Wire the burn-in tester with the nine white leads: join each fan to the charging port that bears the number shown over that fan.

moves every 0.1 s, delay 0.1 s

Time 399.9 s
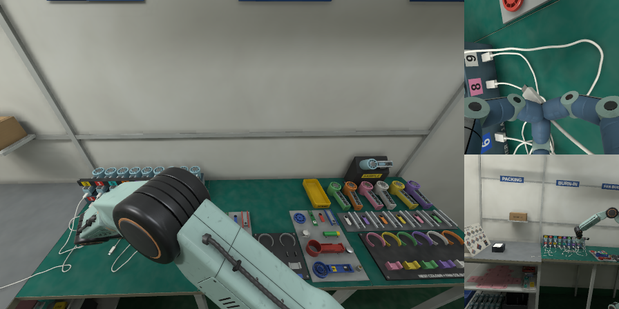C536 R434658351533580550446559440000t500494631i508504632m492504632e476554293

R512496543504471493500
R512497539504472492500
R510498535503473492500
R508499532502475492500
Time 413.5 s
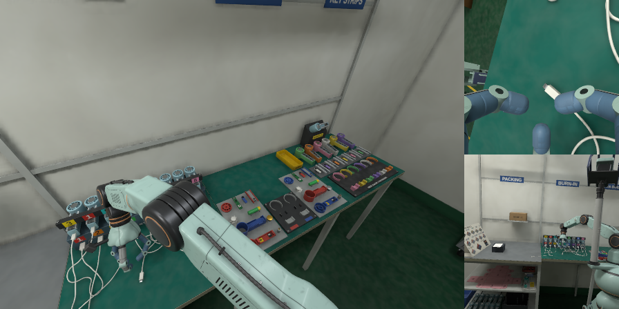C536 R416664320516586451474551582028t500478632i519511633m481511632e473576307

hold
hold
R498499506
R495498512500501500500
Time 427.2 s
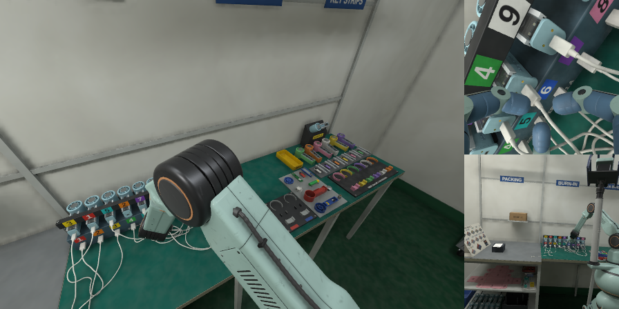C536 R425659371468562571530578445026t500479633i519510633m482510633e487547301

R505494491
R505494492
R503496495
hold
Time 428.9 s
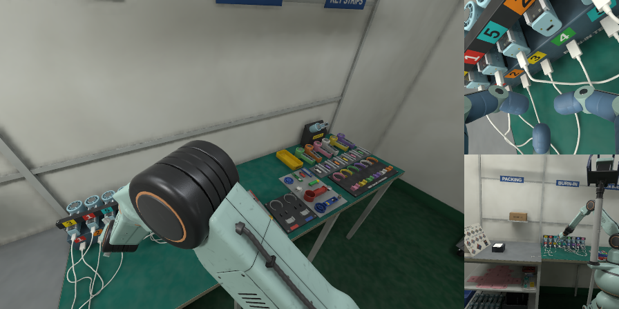C536 R396652339444572542561570462028t500478632i519511632m481511633e485542291

R462504453497473495500
R465503451498473496500
R468503449498472496500
R472502448499471496500
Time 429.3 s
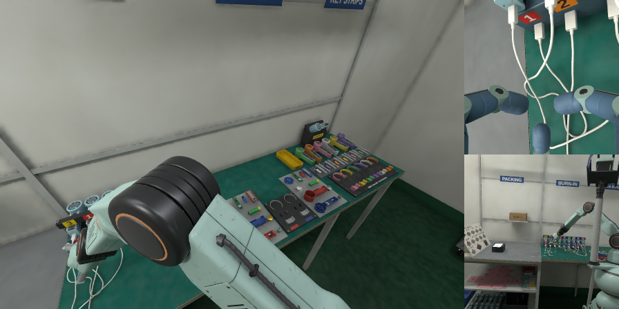C536 R379655318438577516576564487028t500478632i519511632m481511633e479547288

R476502447499471496500
R481502445499470495500
R485502443500468495500
R490504443501467496500
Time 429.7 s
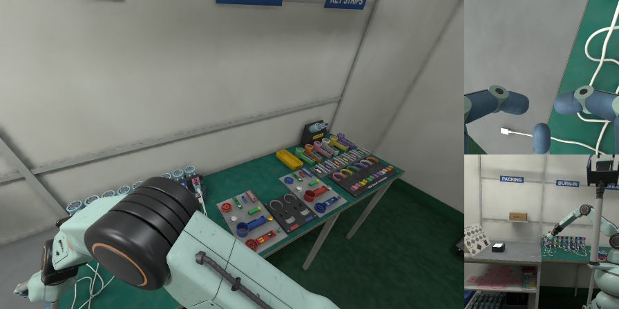C536 R369656294443581488579558520028t500478632i519511632m481511633e473553284

R495506446501469496500
R497509453500473496500
R497511462500479497500
R497513475500487498500
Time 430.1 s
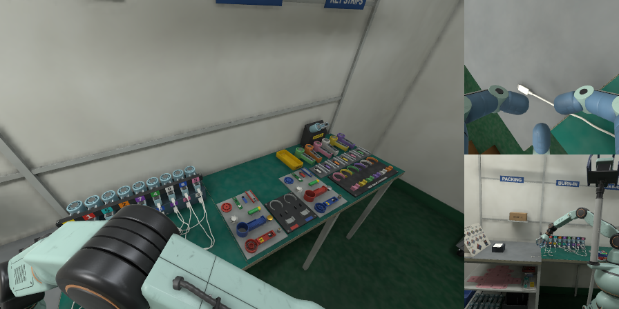C536 R366658270459585467565553554028t500478632i519511632m481511633e466560278

R497512485500494499500
R498508494
R499502498500499500500
R500500500
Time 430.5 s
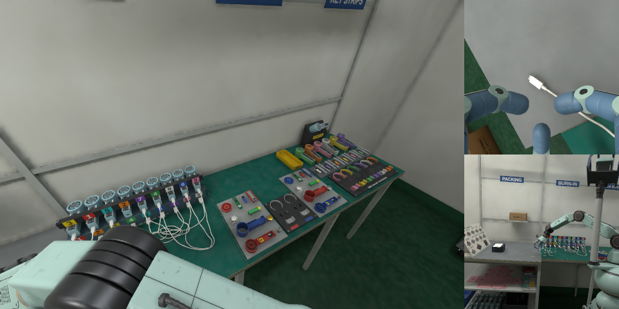C536 R365663262465586462559551562028t500478632i519511632m481511633e463566275

hold
R500501500t500504500i497498500m503498500
R499505498t500506497i493496496m508496495
R498509495500499500500t500503500i497498500m503498500
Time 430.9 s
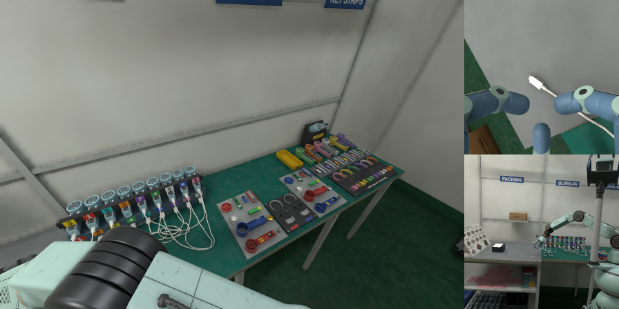C536 R365663262465586462558551563025t500480632i518510632m482510633e462566275

R497514491500498500500t500506497i492495495m509495495
R495518489500497500500t500498502i501501502m499501502
R495523487500497500500t500504498i493496496m507496496
R495525487500497501500t500497502i504502503m496502503
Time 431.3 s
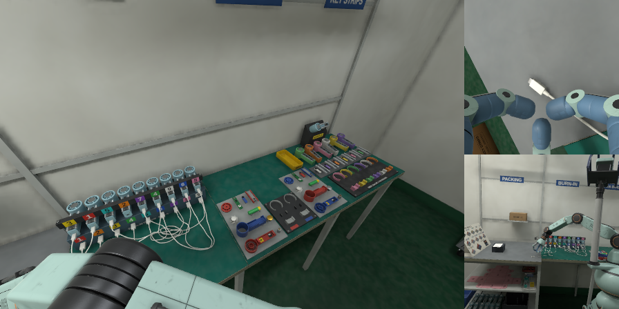C536 R364670258467586461556551565014t500483631i513507630m488507630e460571274

R496524489i503502502
R496520493500499500500
R498514496t500499501
R499509498
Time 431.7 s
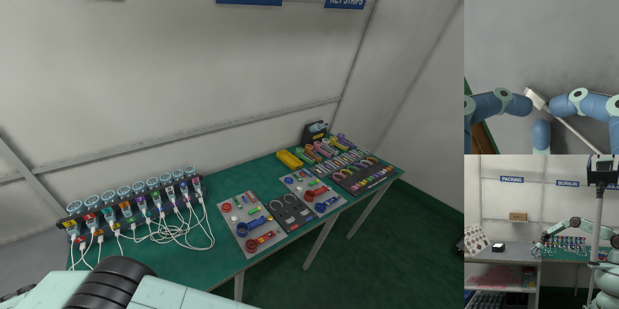C536 R362680254468586460554551566019t500482632i515509632m485508633e457580272

R499504499
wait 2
R500501500
R500502500
hold
R500502500m499501500
hold
R500502500i501501501
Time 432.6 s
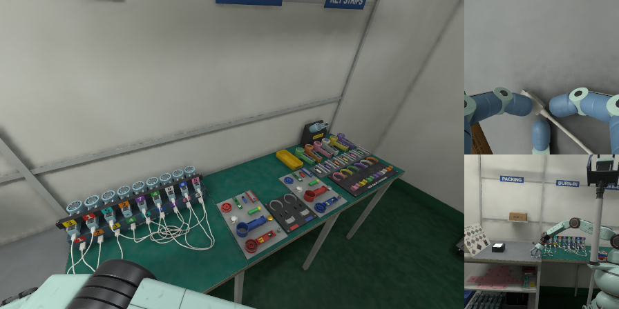C536 R362682253468586460554551566019t500482633i515508632m484508632e456582271

Rt500505500i496499501m504499501
Ri496498501
Rt500505500
Rt500505500i495498500m505498500
Rt500504500i495498500m505498500
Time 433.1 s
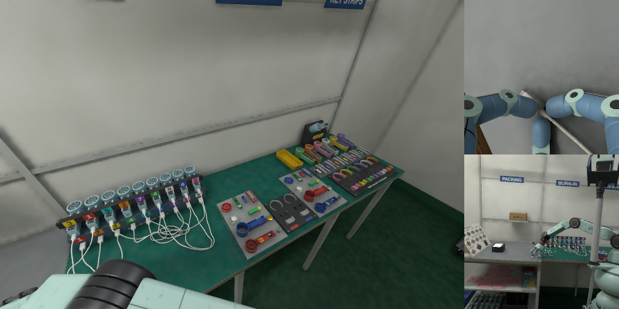C536 R362682254468586460554551566011t500487633i512506633m488507633e456582271

Rt500505500i495498500m505498500
Rt500505500i495498500m505498500
Rt500500499i499500499m501500499
Rt500502498i495497496m505497496
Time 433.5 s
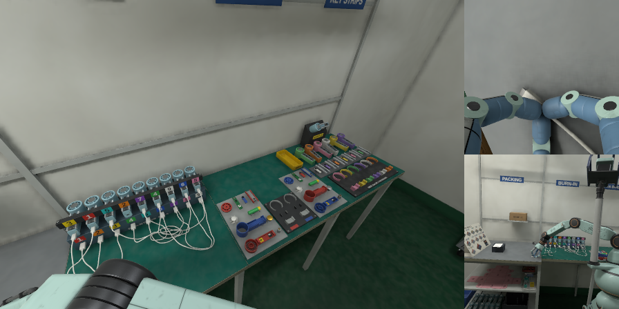C536 R362682254468586460554551566003t500492633i509505634m491505634e456582271

Ri494497495m506497495
hold
R500500499
Rm506498495
R499499500t500502499i493497495m507497495
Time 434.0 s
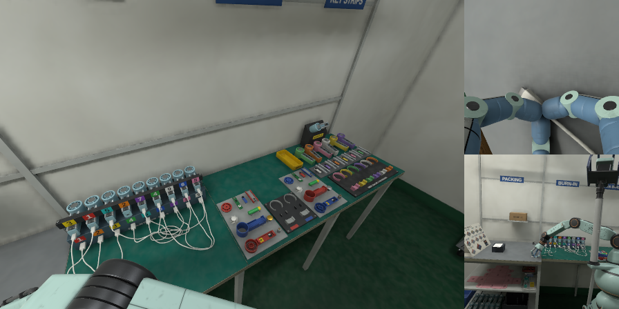C536 R362682253468586460554551566003t500492631i509504633m491504633e456582271

R500498501i492497494m508497494
R502497503t500504498i492496495m508496495
R505494506i492496494m508496494
R507488508t500505497i491496493m509495493
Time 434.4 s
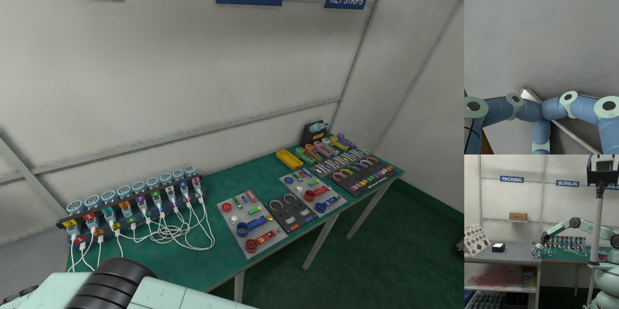C536 R363681254468586460554551566001t500493631i508504633m492504633e456581272

R507483508i490495493m510495493
R505484507
R504487505
R502493502t500505497
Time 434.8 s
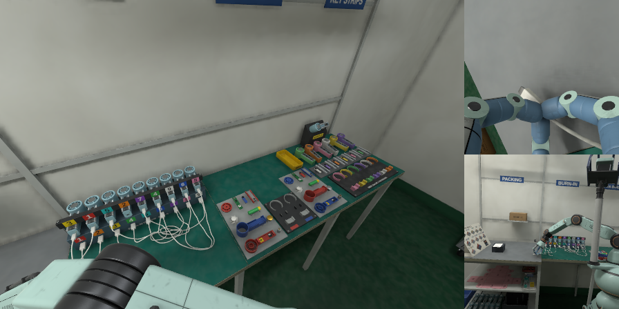C536 R365675257468586460554551566000t500493631i508503633m492504633e459575274

hold
hold
R500493501500501500500
R500485505499503500500
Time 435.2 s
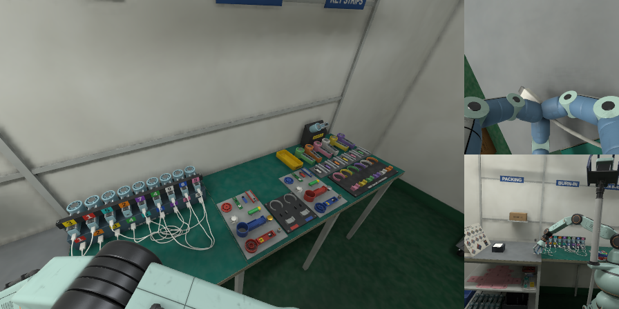C536 R365673258468586460555551566000t500493631i508503633m492504633e459573274

R502479513499509501500
R505477521498516502500
R509478531497522503500
R512483539497526503500
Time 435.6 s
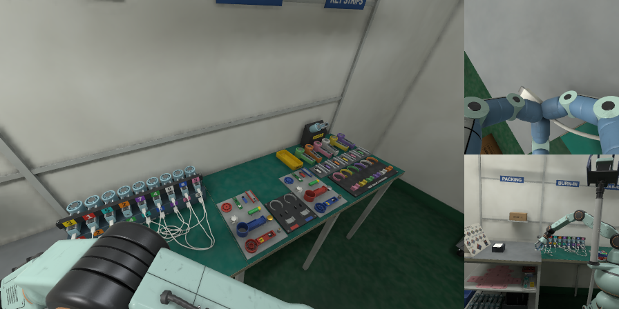C536 R366664265459584464564554554000t500493631i508503633m492504633e463565276

R515487543498529503500
R517489544499530504500
R519488545500530504500
R519487546501530504500
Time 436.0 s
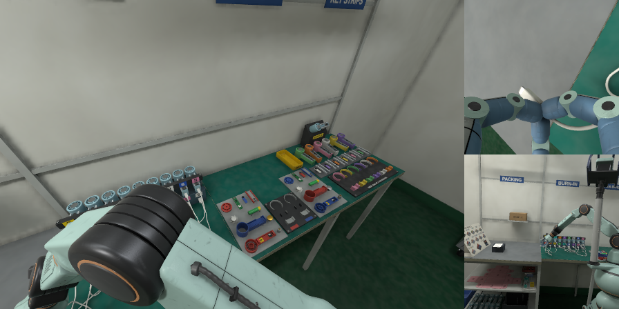C536 R373658284443580484577560521000t500493631i508503633m492504633e473552281

R519486545502529503500
R519487546502529503500
R518488546502529503500
R518491546502530503500
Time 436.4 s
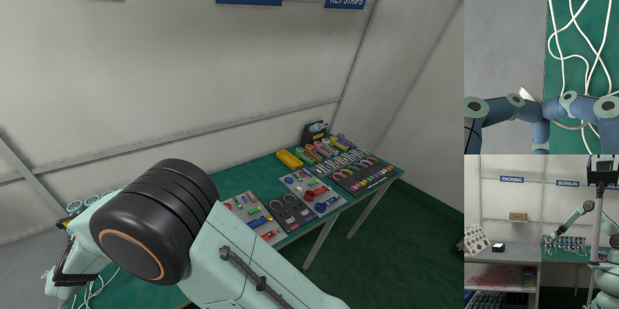C536 R381652305438577512576564488000t500493631i508503633m492504633e481543283

R519495548502531502500
R519499548501531500500
R519504547501530500500
R519508547500530500500
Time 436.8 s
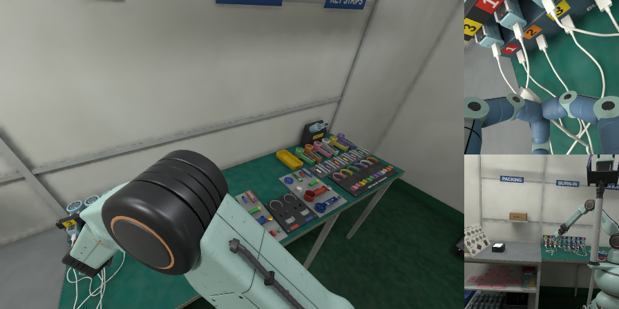C536 R390650327448576540562565457000t500493631i508503633m492504633e483541284

R518511547500529499500
R516514544500527499500
R510514539500521499500
R503513534499514499500
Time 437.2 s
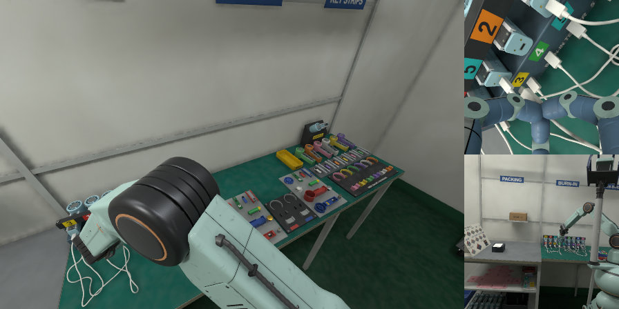C536 R400655347470576557540565435000t500493631i508503633m492504633e480547289

R499509525500508499500
R497506516500503500500
R497502508
hold
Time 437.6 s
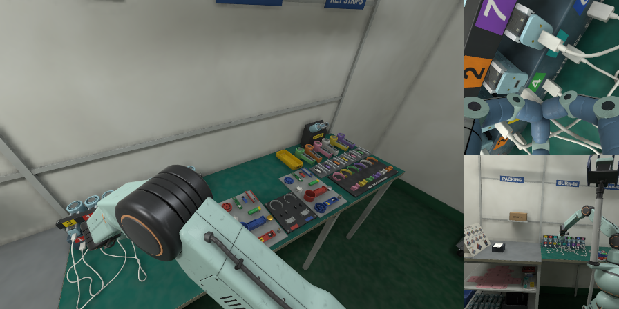C536 R400659356477577559534563430000t500493631i508503633m492504633e477554293

R499499500501500500500
hold
hold
R499501502499499500500
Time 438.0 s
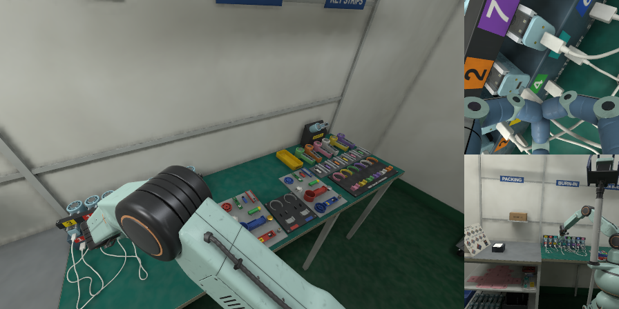C536 R399658357477577560534564431000t500493631i508503633m492504633e476554294

R498501504498499499500
R499501503
hold
hold
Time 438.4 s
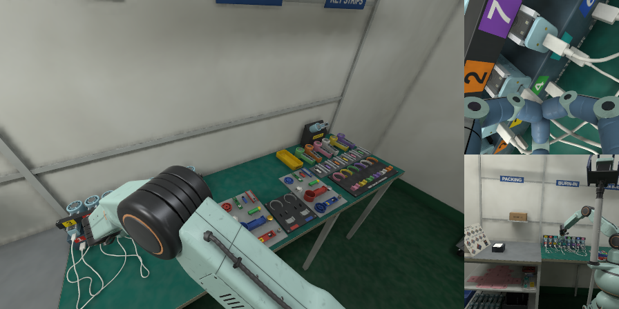C536 R399659357477578558535562430000t500493631i508503633m492504633e476555294

hold
R499501500
R499502501500499499500
R498503501
R498503501
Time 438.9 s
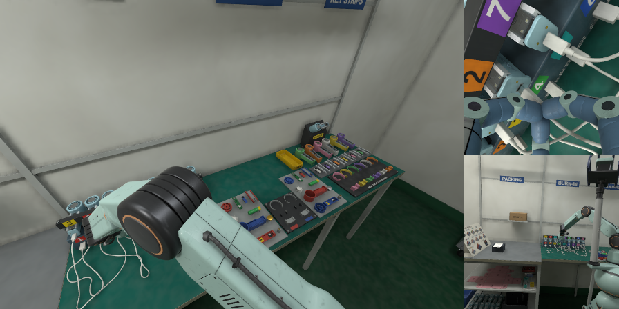C536 R399660358477578558536562430000t500493631i508503633m492504633e476555294

R498501502
hold
R499500503
R498500504
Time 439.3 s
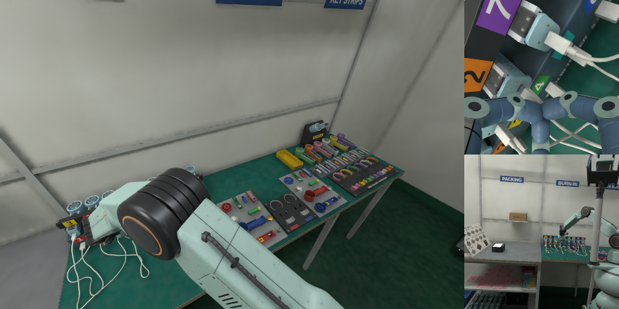C536 R398660358477578558536562430000t500493631i508504633m492504633e475556295

R498499504
R498499505
hold
hold
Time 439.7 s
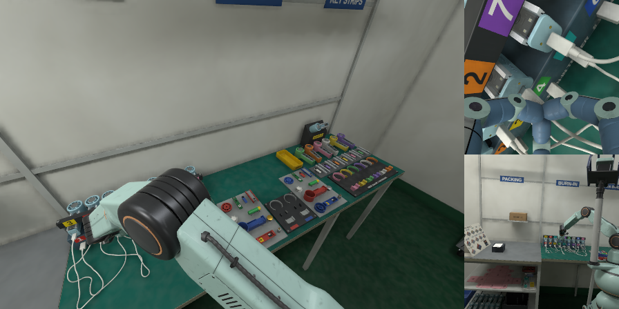C536 R398660359477578558536562430000t500494631i508505633m492505633e475557295

R498500505
R497500506
hold
R497500506
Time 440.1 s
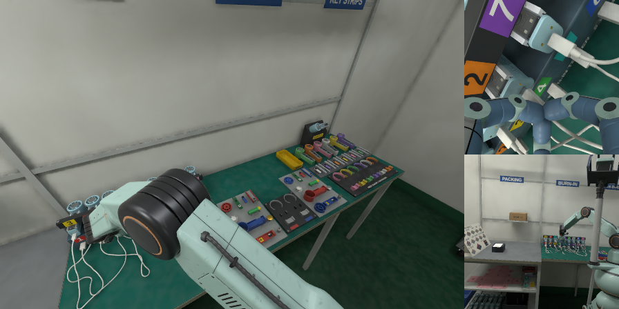C536 R397660359477578558536562430000t500495630i508506633m492505633e475557296

hold
R498500506
hold
hold
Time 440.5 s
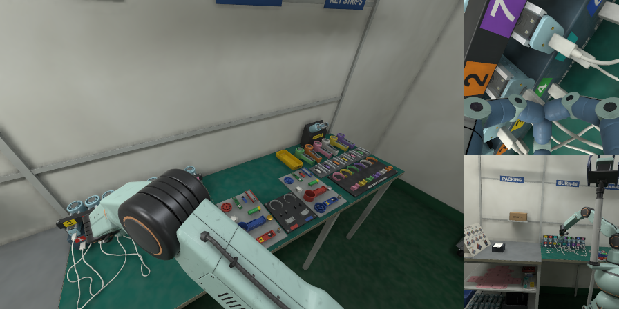C536 R397660360477578558536562430000t500495630i508506633m492506633e475557296

R497500508t500505497i488492491m512492491
R496500510t500507495i486490488m515491488
R495500511i485489488m515490488
R494500512
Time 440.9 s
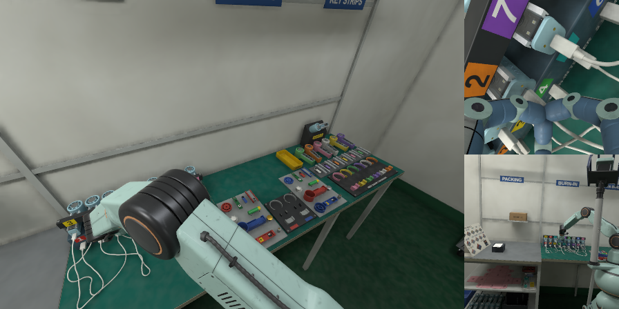C536 R397660360477579558537562430001t500496630i508507633m492507633e475558296

R495501512
R494501513m515489488
R493501513
R494501512
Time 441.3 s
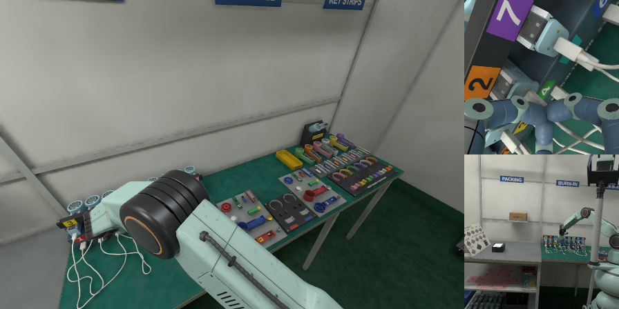C536 R396660362477579557537561430001t500497630i508508632m492508632e474559297

R495501510
R497501507
R499502504
R500502501
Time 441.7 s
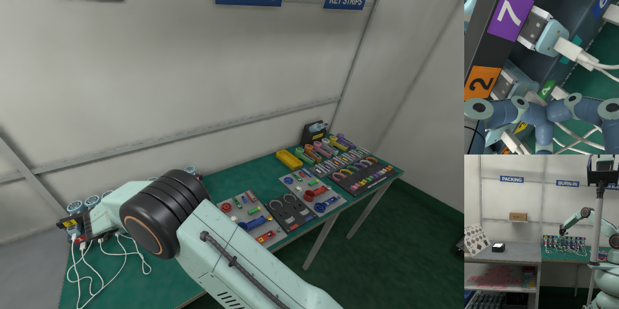C536 R397660361477579557537562430001t500497630i508508633m492508632e475558296

R500501500
R500501500i485489487
hold
hold
